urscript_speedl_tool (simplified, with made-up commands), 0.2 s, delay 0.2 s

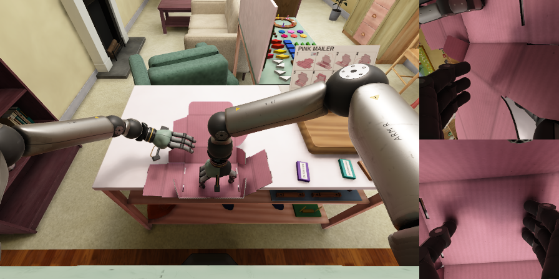R 29 665 318, -1 100 0, -100 -1 0, 90, tips 0 -54 145, 23 53 147, 0 53 146, -23 53 146. L -91 626 449, 87 48 -3, -45 84 30, 50, tips 0 35 145, 23 -33 146, 0 -33 146, -23 -33 146. Base. Head 0 52. Camera 1484, 0 79 62, 100 0 0

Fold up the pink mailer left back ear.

right: speedl(in_tool([0.000, 0.000, 0.000, 0.00, 0.00, 0.00]), a=5)
right: rq_move(71)
right: set_thumb([0.000, 0.000, 0.000])
right: set_index([0.000, 0.000, 0.000])
right: set_middle([0.000, 0.000, 0.000])
right: set_ring([0.000, -0.026, 0.006])
left: speedl(in_tool([0.060, -0.052, -0.017, -0.04, 0.03, 0.65]), a=5)
left: rq_move(154)
left: set_thumb([0.000, 0.000, 0.000])
left: set_index([0.000, 0.000, 0.000])
left: set_middle([0.000, 0.000, 0.000])
left: set_ring([0.000, 0.000, 0.000])
set_base([0.000, 0.000, 0.00])
set_head([0.00, 0.00])
